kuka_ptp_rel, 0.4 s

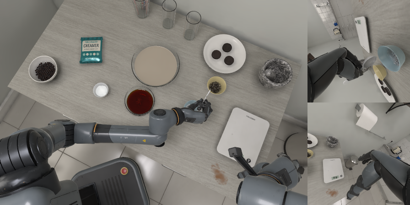R joints 92 45 -67 84 -113 80 -121, 620 3 405, 0 0 -100, 100 0 0, 96, tips 17 -13 122, 29 106 123, 6 107 125, -18 107 121. L joints -4 19 -20 101 -25 -31 -33, 608 263 132, 69 59 -41, -62 78 8, 0, tips 17 -40 123, 24 -56 124, 6 -54 123, -14 -43 57. Torso joints 716. Camera 364 108 1053, 6 23 -97, 95 -32 -1

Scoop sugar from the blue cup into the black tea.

R: PTP_REL {A1 -0.08, A2 -0.09, A3 -0.03, A4 -0.33, A5 0.02, A6 -0.15, A7 -0.23}
L: PTP_REL {A1 0.25, A2 -0.12, A3 -0.05, A4 -0.30, A5 -0.01, A6 -0.05, A7 -0.02}
